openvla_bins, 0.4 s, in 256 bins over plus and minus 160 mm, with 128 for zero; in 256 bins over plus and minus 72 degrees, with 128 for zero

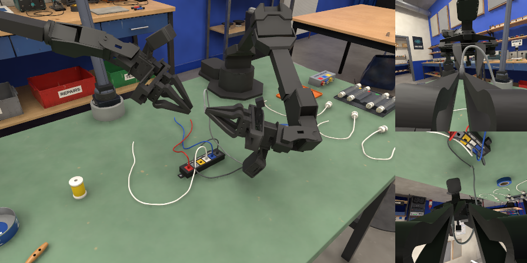R -22 -54 606, 80 57 17, 19 -51 84, 20. L 27 -37 585, -96 -27 3, 15 -43 89, 5. Camera 1268, 1 -83 -56

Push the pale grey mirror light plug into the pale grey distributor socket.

134 128 126 129 129 128 80 131 127 127 134 126 131 1
